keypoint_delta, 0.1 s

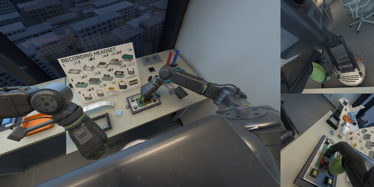R 45 590 323, -1 100 1, -93 0 -38, 27, tips 15 25 125, 24 67 125, 6 67 125, -10 42 57, -22 41 52. L -155 410 31, 0 100 0, -63 0 78, 14, tips 15 -26 124, 15 -67 125, 6 -44 74, -10 -40 66, -22 -39 59. Base. Head -20 58. Camera 622, 0 85 53, 100 0 0

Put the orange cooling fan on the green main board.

R500500500506499502495499498t500497500i500504500m500504500r500500500l501499501 L500500500497500503503500496t500501500i500500500m500500500r500500500l500500500 B500500500
